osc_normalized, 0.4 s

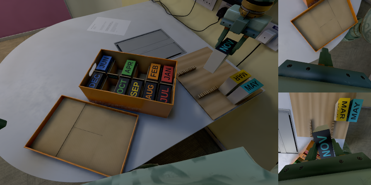R 479 -404 245, 1 0 -100, -84 -54 0, 45. L 339 325 224, -8 -24 -97, -95 -27 14, 0. Base. Head -11 57. Camera 162 -14 542, 53 -11 -84, -20 -98 0

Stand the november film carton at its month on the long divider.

[0.036, 0.596, -0.008, -0.004, -0.008, 0.196, 0.23, 0.000, 0.000, 0.000, 0.000, 0.000, 0.000, 1.00, 0.000, 0.000, 0.000, 0.000, 0.000]
